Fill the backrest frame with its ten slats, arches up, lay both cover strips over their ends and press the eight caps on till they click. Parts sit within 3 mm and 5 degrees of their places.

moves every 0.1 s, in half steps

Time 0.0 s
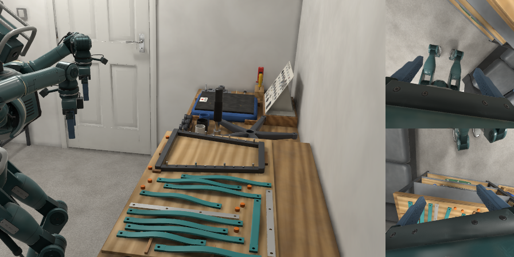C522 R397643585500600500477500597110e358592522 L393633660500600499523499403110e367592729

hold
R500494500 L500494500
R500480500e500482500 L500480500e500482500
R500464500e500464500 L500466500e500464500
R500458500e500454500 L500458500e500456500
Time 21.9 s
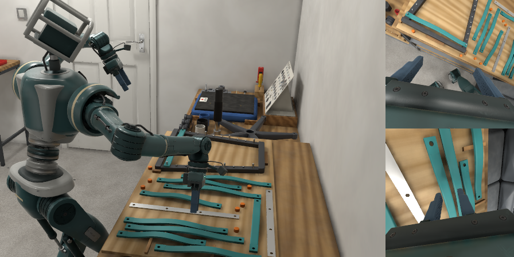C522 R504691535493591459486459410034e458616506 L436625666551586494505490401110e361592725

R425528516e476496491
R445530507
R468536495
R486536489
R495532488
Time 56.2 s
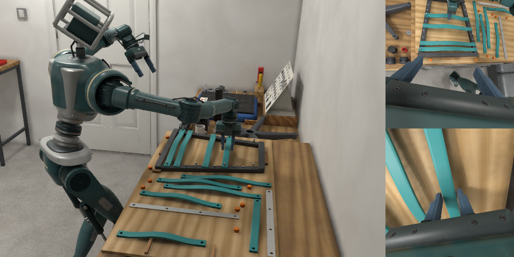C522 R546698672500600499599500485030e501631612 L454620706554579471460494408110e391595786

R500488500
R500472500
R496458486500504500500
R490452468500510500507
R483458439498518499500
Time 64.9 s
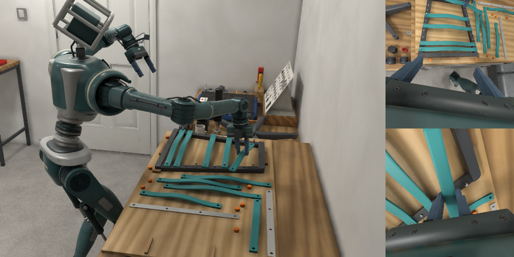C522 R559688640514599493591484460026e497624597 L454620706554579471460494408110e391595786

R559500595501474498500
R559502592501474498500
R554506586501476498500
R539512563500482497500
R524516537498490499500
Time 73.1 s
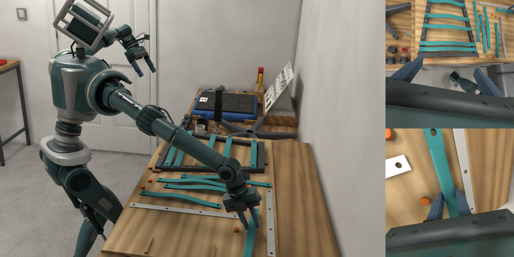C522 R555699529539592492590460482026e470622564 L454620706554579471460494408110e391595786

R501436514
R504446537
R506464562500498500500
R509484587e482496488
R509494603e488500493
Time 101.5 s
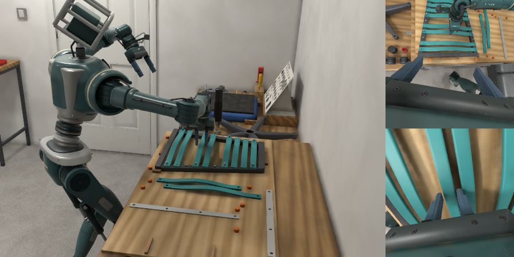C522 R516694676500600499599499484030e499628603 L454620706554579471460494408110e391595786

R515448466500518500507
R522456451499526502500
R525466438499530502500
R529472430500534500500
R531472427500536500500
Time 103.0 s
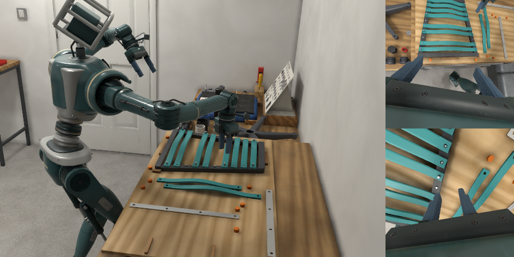C522 R539678623500600499546500411037e482621574 L454620706554579471460494408110e391595786

R532514426500536500500
R532516426500536500500
R531520424498538499500
R531520424498538499500
R532522426500538500500
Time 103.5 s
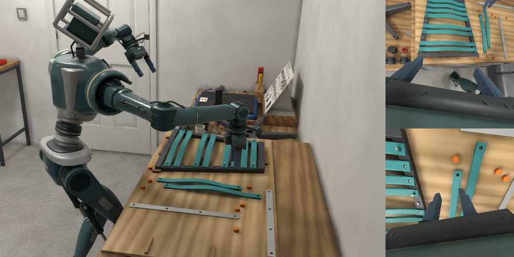C522 R547682604500600499514499401037e479621571 L454620706554579471460494408110e391595786

R532524426500538500500
R533526429498536499500
R525522438498530499500
R518516456500522500500
R512510473500512500500
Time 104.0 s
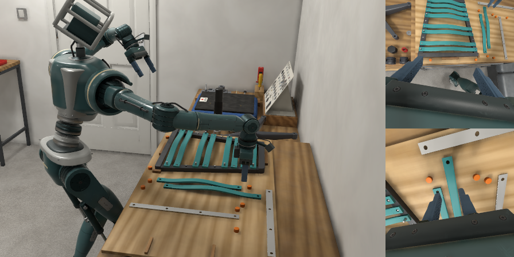C522 R554688587499600500484500401037e481623573 L454620706554579471460494408110e391595786

hold
R501500498498502499500
hold
R500500500
R494500501
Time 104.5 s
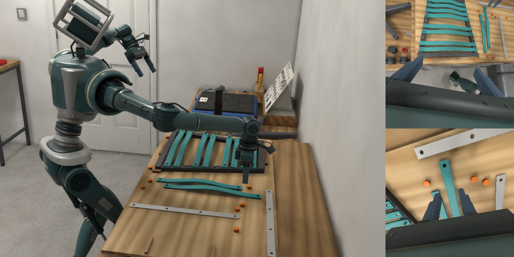C522 R555688586499600499482499402037e482623574 L454620706554579471460494408110e391595786

R482502503
R461506507
R436508512
R415512516
R405516518
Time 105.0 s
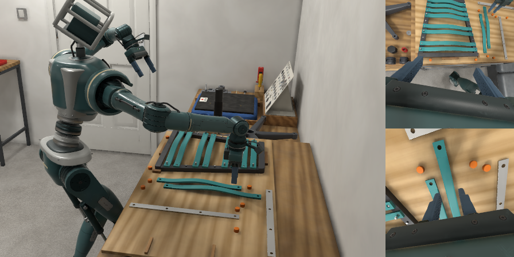C522 R543690588500600499482499402037e472620565 L454620706554579471460494408110e391595786

R408522518
R420528515
R441534511
R467538506
R485538503
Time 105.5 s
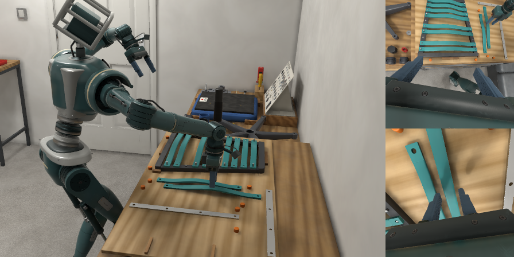C522 R525698591500600499482499402037e462615559 L454620706554579471460494408110e391595786

R496534502
R500524500
R500512500
hold
hold
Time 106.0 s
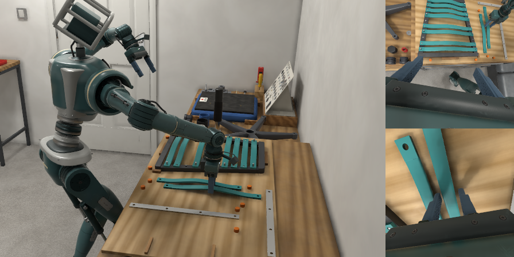C522 R524703591499600499482499402037e464616560 L454620706554579471460494408110e391595786

R500500500500500500463
hold
hold
hold
hold
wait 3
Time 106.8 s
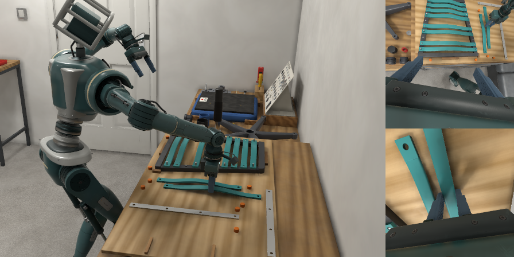C522 R524703591499600499482499402025e464616560 L454620706554579471460494408110e391595786

R500482500
R502464501
R501444506500496500500
R496434515500492500500e482498490
R492446532500484500500e491502495
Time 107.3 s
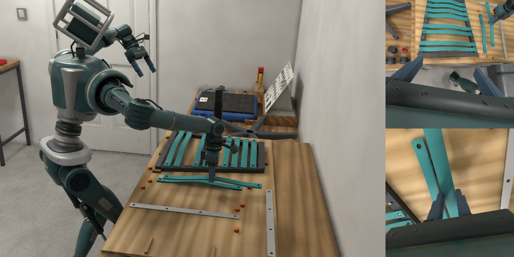C522 R524691593500600499486499401025e461615558 L454620706554579471460494408110e391595786

R491468549500476500500e506506502
R489488564502468501500
R487496572502464501500
R483500574500462500500
R483500574500462500500
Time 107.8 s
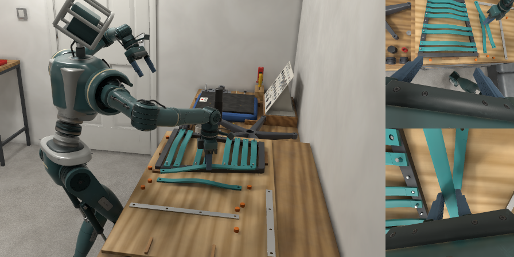C522 R520688610500600499516499401025e465617561 L454620706554579471460494408110e391595786

R484500573500462500500
R486500574500460500500
R484500573500460500500
R486498571500462500500
R486498571502462501500
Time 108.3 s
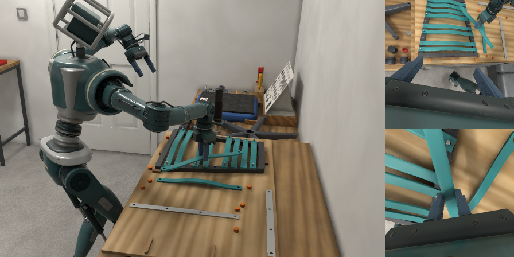C522 R516688629500600499549499413025e474620567 L454620706554579471460494408110e391595786

R486500571500460500500
R486500571500460500500
R486500571500462500500
R486500571500462500500
R486500571501460498500
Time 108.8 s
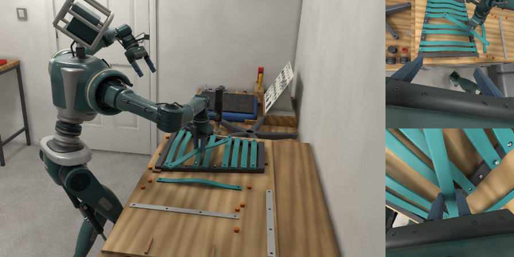C522 R512688648500600499577499436025e485625577 L454620706554579471460494408110e391595786

R484500573500460500500
R484500573502462501500e537510553
R485500575500462500500
R485500575500462500500
R483502574500462500500
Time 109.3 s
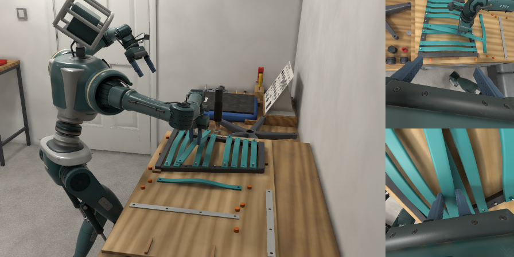C522 R508689667500600499594500467025e494628592 L454620706554579471460494408110e391595786

R486504571503464500500
R490510554501472498500
R493516533500484500500
R496512515500494500500
hold
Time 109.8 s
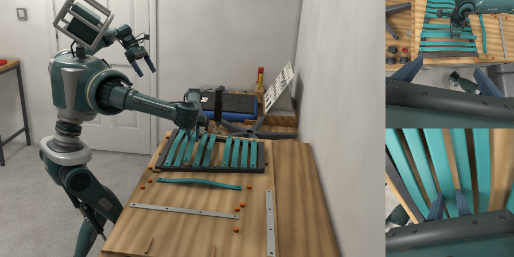C522 R506691677501600500599499484025e498631603 L454620706554579471460494408110e391595786

hold
hold
R500500500
R500504500
R498508499500498500500
R498512499
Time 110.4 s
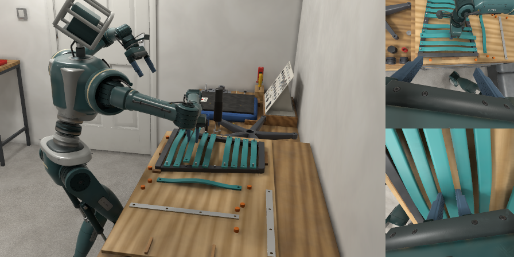C522 R506692677501600500599499485025e498632602 L454620706554579471460494408110e391595786

R498512499
R498512499
R500512500
R500512500
R500510500
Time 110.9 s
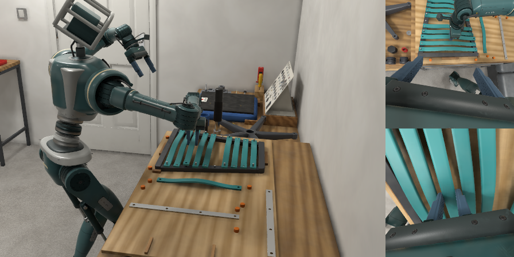C522 R506696677501600500599499485025e498633602 L454620706554579471460494408110e391595786

R500510500
R500512500
R500512500
hold
hold
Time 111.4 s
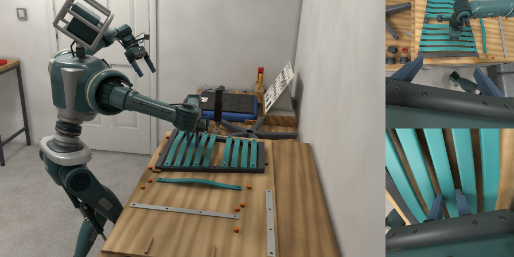C522 R506698677501600500599499485025e498634603 L454620706554579471460494408110e391595786

R500502500500500500510
R500502500500500500505
R500498500
R500482500
R501466498500502500500
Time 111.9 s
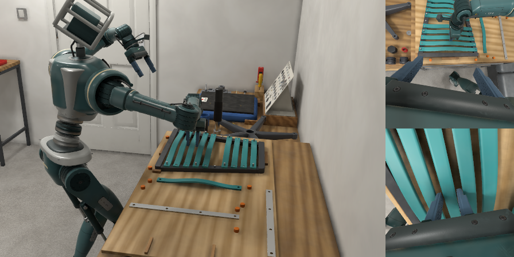C522 R506696677501600500599499485030e498633603 L454620706554579471460494408110e391595786

R507458485500508500500
R514460467500518500510
R521472450500526500500
R524486442499532502500
R526498436499536502500
